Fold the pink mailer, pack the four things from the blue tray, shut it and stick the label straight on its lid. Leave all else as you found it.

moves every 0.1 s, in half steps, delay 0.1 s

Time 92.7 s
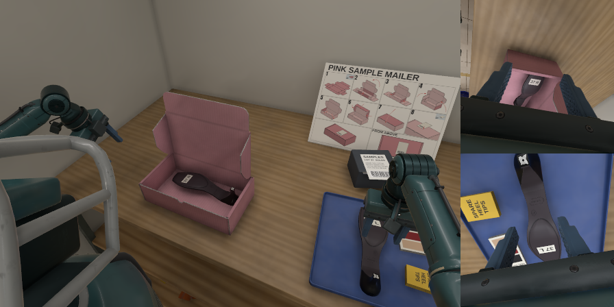C540 R581650347500600500406500534057e566602273 L403629414529593520523473593070e329607365

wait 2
R500512500
R500530497
R499550494
R499564492499502502500
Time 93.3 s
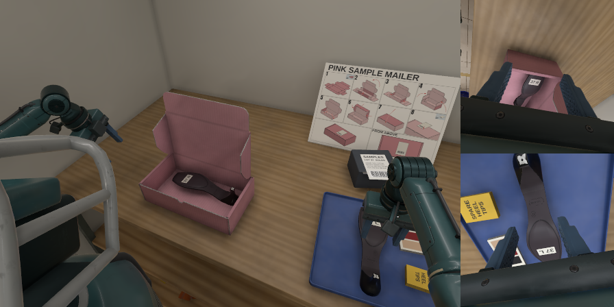C540 R581653346500600500406500534057e566603272 L403629414529593520523473593070e329607365

R498564493
R498556496
R500542497
R501532498
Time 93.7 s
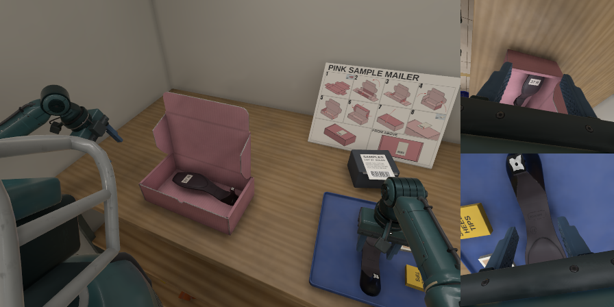C540 R581665345500600500406500535057e567607271 L403629414529593520523473593070e329607365

R500520500
R500512500
hold
hold
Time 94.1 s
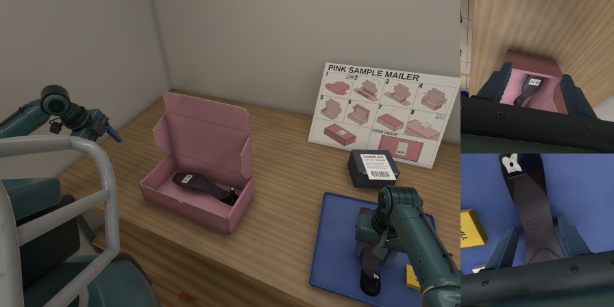C540 R581671345500600500406500535057e567609271 L403629414529593520523473593070e329607365

hold
R499500502500500500460
R499500502500500500460
R500500500500500500460
R501500498500500500460
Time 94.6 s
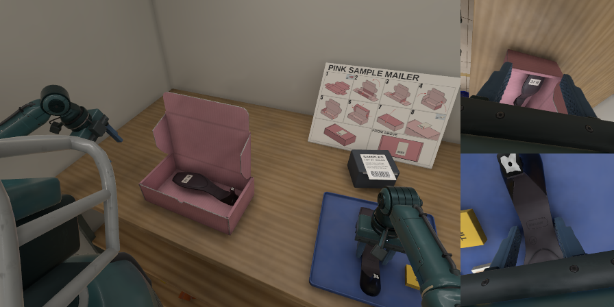C540 R581671345500600500406500535045e567609271 L403629414529593520523473593070e329607365

R500500500500500500490e499490502
R500500500500500500490e499490502
R500500500500500500490e500498500
R500500500500500500490
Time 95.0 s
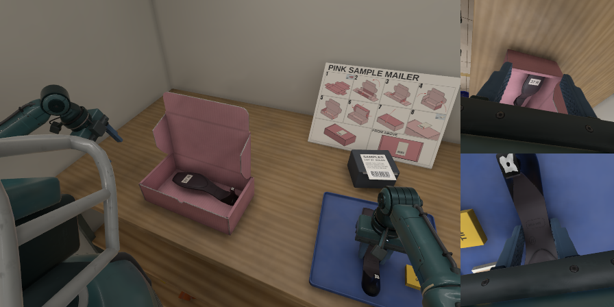C540 R581671345500600500406500535037e567608271 L403629414529593520523473593070e329607365

R500500500500500500490
R500500500500500500490
R500500500500500500490
R500500500500500500490
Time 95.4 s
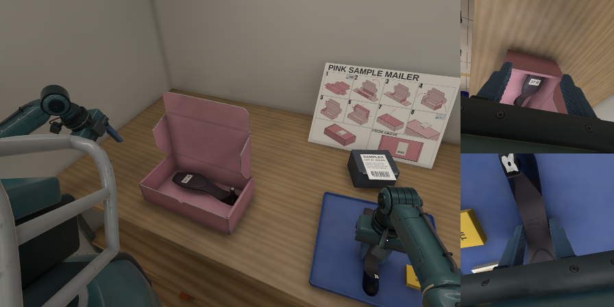C540 R581671345500600500406500535033e567608271 L403629414529593520523473593070e329607365

hold
hold
R500494500
R500484500500502500490
R500462500
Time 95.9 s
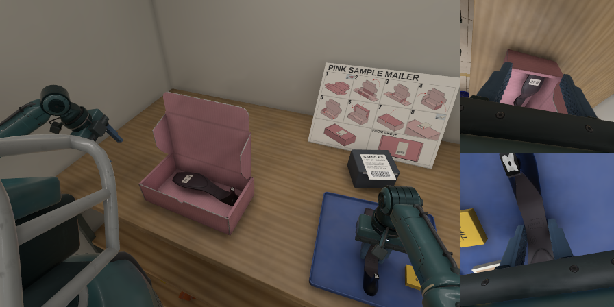C540 R581670345500600500406500535031e567608271 L403629414529593520523473593070e329607365

R500440500
R499416502501498498500
R496406502501494498500
R483416502500484497500
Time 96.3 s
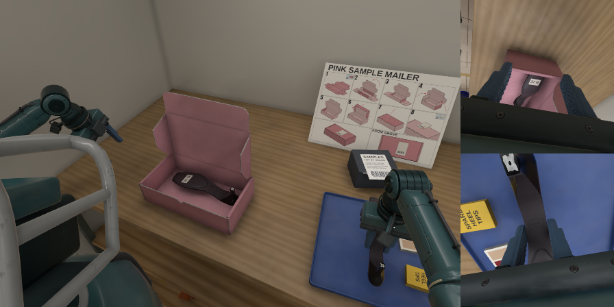C540 R581656345500600501406500535030e567605271 L403629414529593520523473593070e329607365

R469436502500472497500e494474501
R450462503501456496500e496482495
R438480503502442494500e499492492
R432490504503436492500e499494492
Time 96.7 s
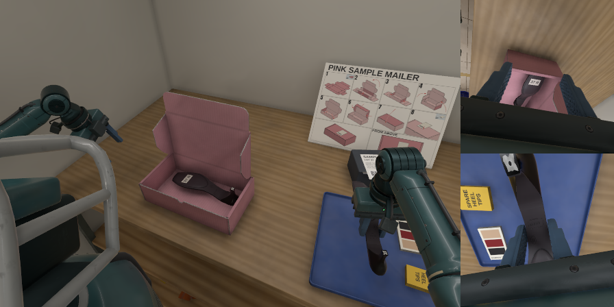C540 R572644346503600502400503509030e566600271 L403629414529593520523473593070e329607365

R431492506505436494500
R429492505502436494500
R429492505502436494500
R428492506503436492500
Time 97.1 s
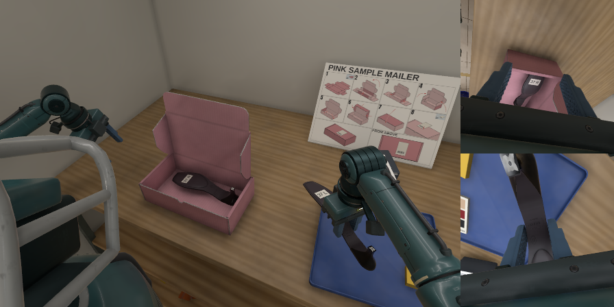C540 R557642347507600506408509462030e565599270 L403629414529593520523473593070e329607365

R428492506505436494500e497490508
R428492506502436494500e496486512
R426492510502440494500
R420494518504454495500
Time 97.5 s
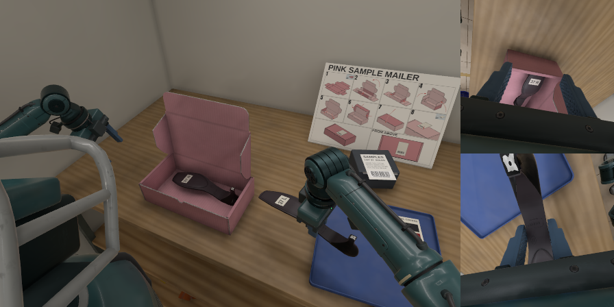C540 R541640348509599513437515424030e565597272 L403629414529593520523473593070e329607365

R415496527502468497500
R410498538501484498500e477474568
R405498547503494500500e468470581
R405498551e461472583
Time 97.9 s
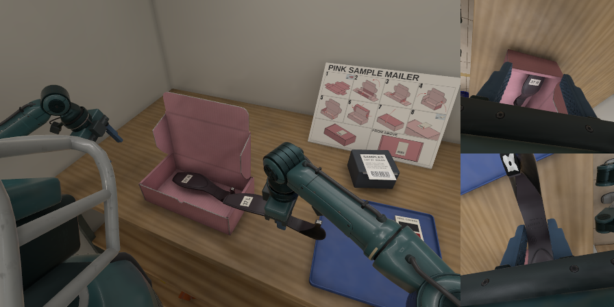C540 R522640355508598516455518413030e562593283 L403629414529593520523473593070e329607365

R404500548503500500500e454476585
R404500548e448478583
R403498550503500500500e439480582
R406500552e434486578
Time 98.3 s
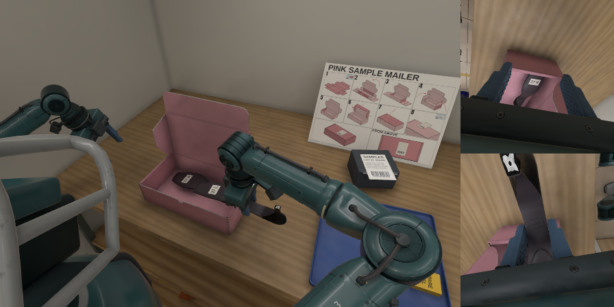C540 R501640366509598517455519413030e552588301 L403629414529593520523473593070e329607365

R408504556e428492576
R413508563499500502500e425500574
R418512566495500504500e420508570
R423512567495500504500
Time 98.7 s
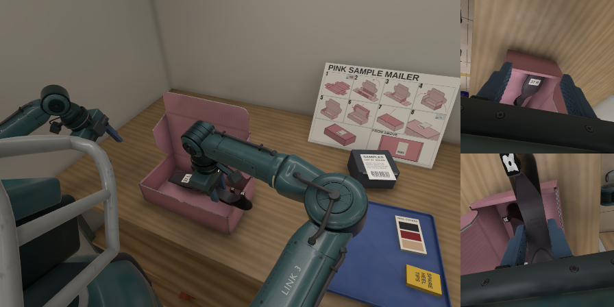C540 R482641379509598516455518413030e536586318 L403629414529593520523473593070e329607365

R431512563496500502500
R449510549498500503500
R468506533
R486502515
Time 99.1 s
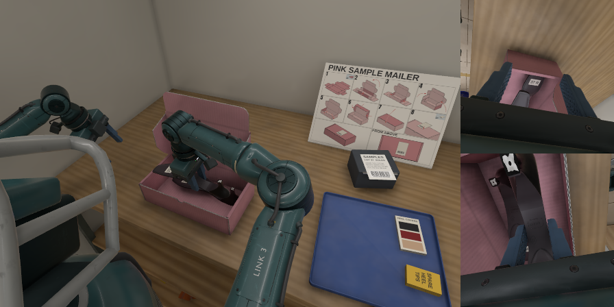C540 R468644391507599512454514412030e520589330 L403629414529593520523473593070e329607365

R496500505500498500500
hold
hold
R501514498496500502500
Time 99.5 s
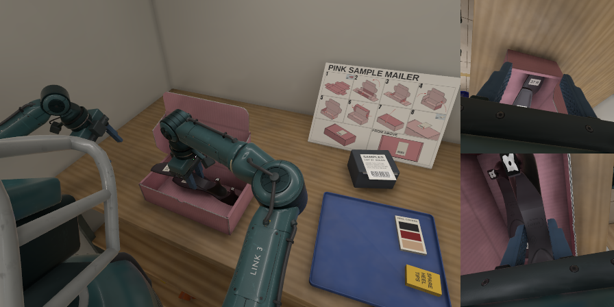C540 R467644392506599513455514412030e517590332 L403629414529593520523473593070e329607365

R501532498491500506500
R501556498484500508500e498534513
R498574499480500510500e495546516
R498584499483500510500e495550516
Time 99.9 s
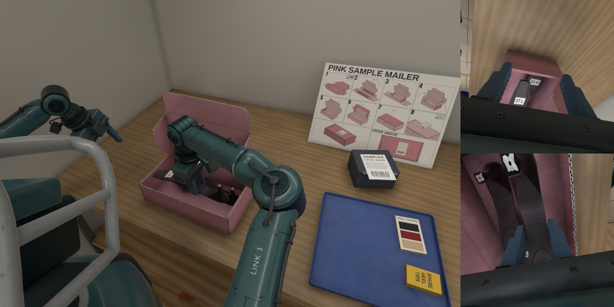C540 R467653391502600504455504411030e517595333 L403629414529593520523473593070e329607365

R498580496487500508500
R498562496
R498542499
R501524498500500500500
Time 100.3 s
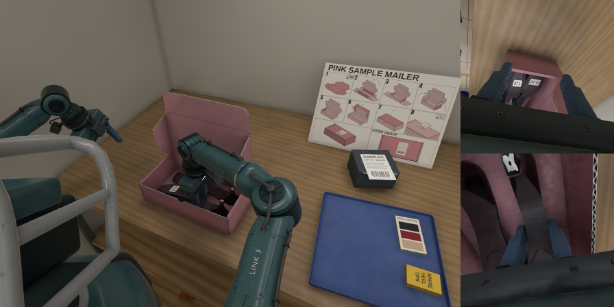C540 R467667391497600496455495411030e517605336 L403629414529593520523473593070e329607365

R501514498
hold
hold
hold
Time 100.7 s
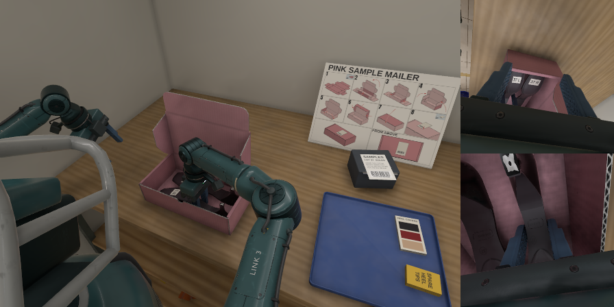C540 R467671391498600496455495411030e517607336 L403629414529593520523473593070e329607365

R500498500500500500520
hold
R500500500
hold
hold
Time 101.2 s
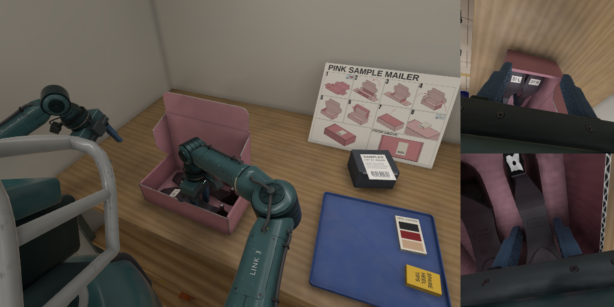C540 R467671391498600496455495411049e517607336 L403629414529593520523473593070e329607365

hold
R500494500
R500482500
R502462504
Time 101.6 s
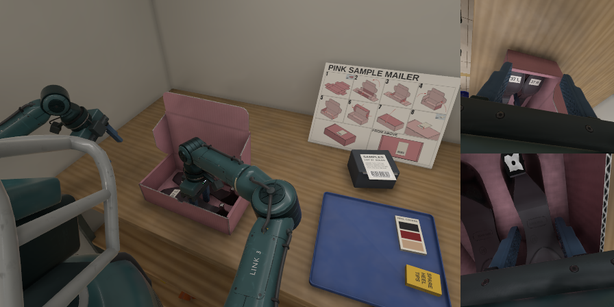C540 R467670391498600496455495411050e517607336 L403629414529593520523473593070e329607365

R504440505504500498500
R505424504511500496500e503450490
R511416498516500492500
R520424480520500490500
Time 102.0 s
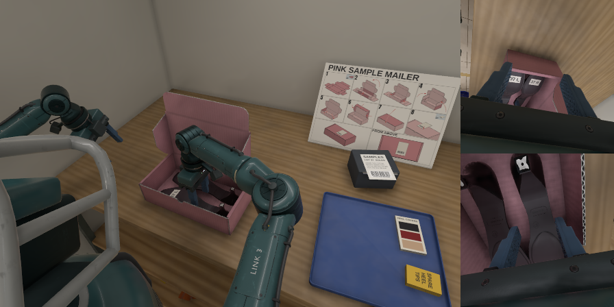C540 R468659392499600499454499411050e517600335 L403629414529593520523473593070e329607365

R532440457521500488500
R544456441520508490500
R553470432518518496500e570460440
R561482435514532501510e568470436
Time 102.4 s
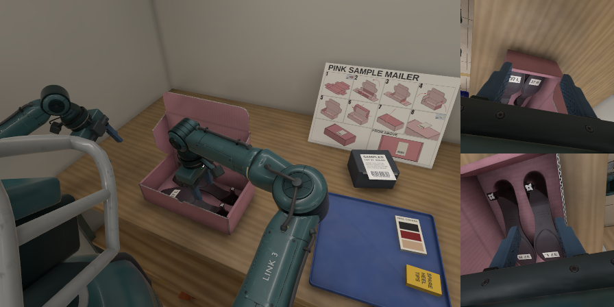C540 R474645384507599515453516413050e527589326 L403629414530593520523473593070e329607365

R565492446512548507500e564482438
R569496457512558511515e560494440 L500500500
R570496460510562513500e557496437
R571496461510564513507e551498435
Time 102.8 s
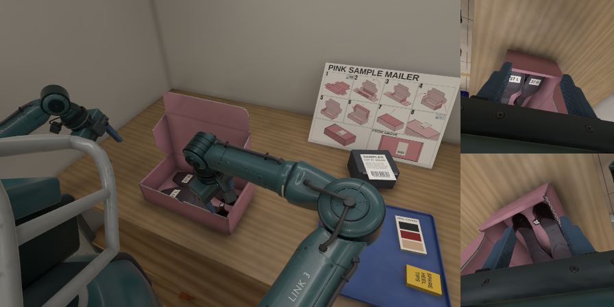C540 R486642373509597522432523431064e542584312 L403629414530593520523473593070e329607365

R571496461510566513500e547500433
R576498464510562513505e547508430
R584500470509552512500e545514429
R596504479506540509500e543522429
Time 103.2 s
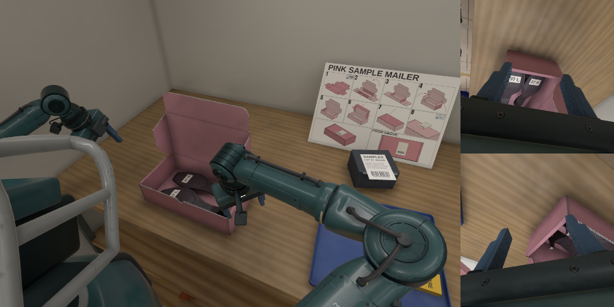C540 R504641363511596526404518478080e553585297 L403629414530593520523473593070e329607365

R610506490502528507500e539530431
R620510497501520506500e532534437
R624512500499514504500
R626512501499512504500
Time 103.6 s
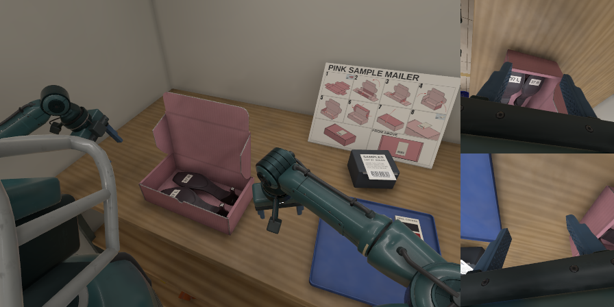C540 R527642360512596527401512502080e561591282 L403629414529593520523473593070e329607365

R628510503499512504500
R628510503499512504500
R628512503499512504500e507516480
R628512503499514504500e503510492
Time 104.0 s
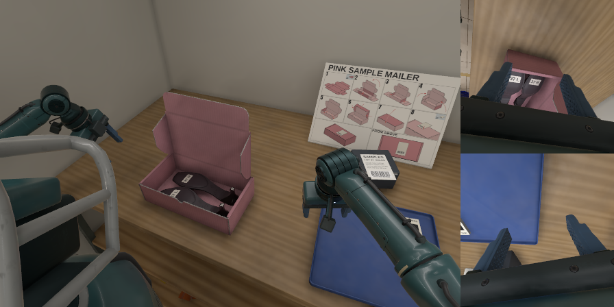C540 R551644361510596525401508509080e565598273 L403629414530593520523473593070e329607365

R626510504500514503500e502510504
R626510504500512503500e501512516
R626510504499512504500e497510528
R622510504499512504500e493506540
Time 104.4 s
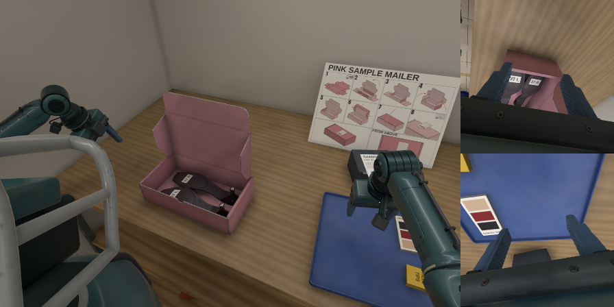C540 R582647361509597524402504520080e565601274 L403629414529593520523473593070e329607365

R614508505500510503500
R596506504500510503500
R569506504
R541502505501504498500
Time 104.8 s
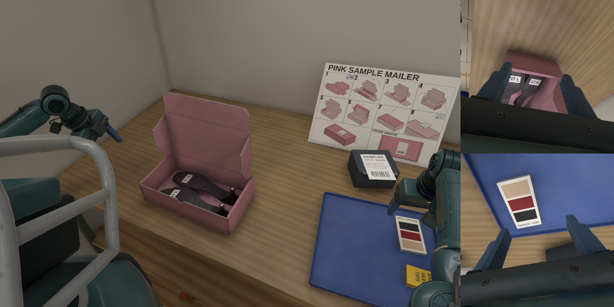C540 R607649361507597523404500528080e564603285 L403629414529593520523472593070e329607365

R516500505501502498500
hold
hold
hold
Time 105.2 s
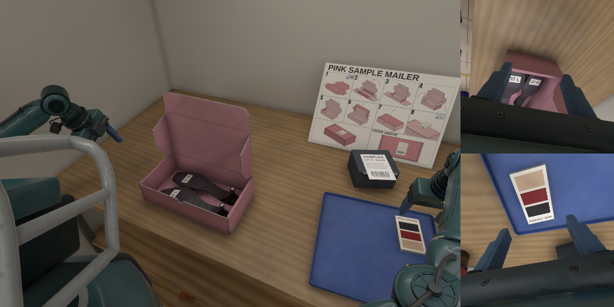C540 R613650361507597523404500530080e562604290 L403629414529593520523473593070e329607365

hold
R502514501
R502530501
R502550501500498500500
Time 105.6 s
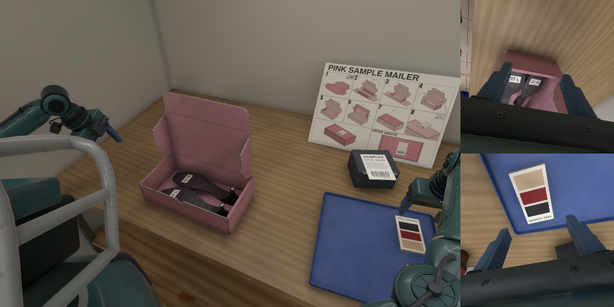C540 R613651361508597523404500530080e562604290 L403629414529593520523473593070e329607365

R502562501500496500500
R503564500
R503556500
R500544500
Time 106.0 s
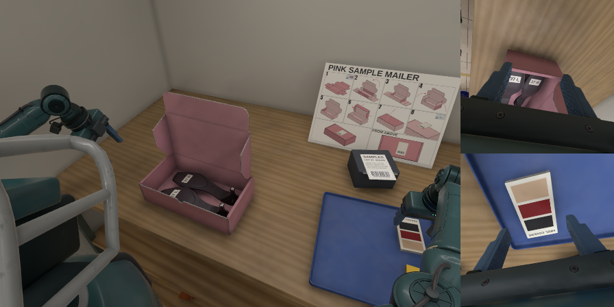C540 R613661362507597523404500528080e563610289 L403629414529593520523473593070e329607365

R500530500
R500518500
R500512500
hold
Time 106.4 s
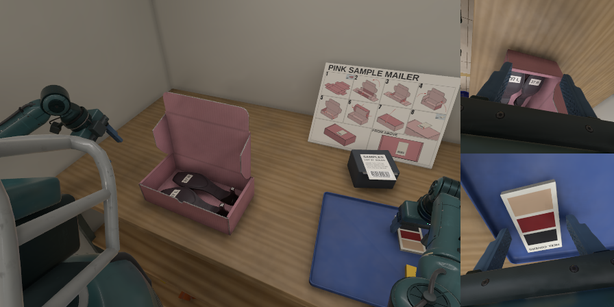C540 R613670362507597523404500528080e564613289 L403629414529593520523473593070e329607365

hold
hold
R500500500500498500494
hold
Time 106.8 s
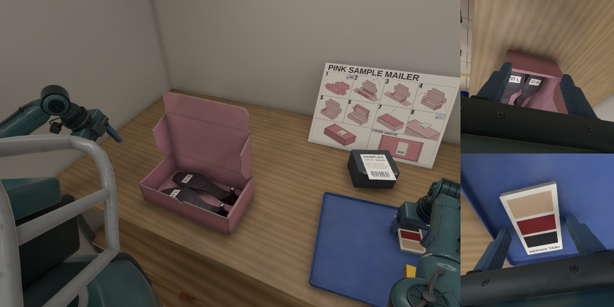C540 R613671362507597523404500528079e564613289 L403629414529593520523473593070e329607365

R500500500500500500494
hold
R500500500500500500494
hold
